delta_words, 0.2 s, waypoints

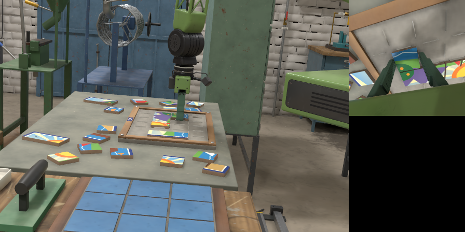R 48 384 1581, 0 100 0, -3 0 -100, 60. Base. Camera 391, 2 24 97, 100 -8 0

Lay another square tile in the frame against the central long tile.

R up 2 tipaway 0 open 9 B500500500
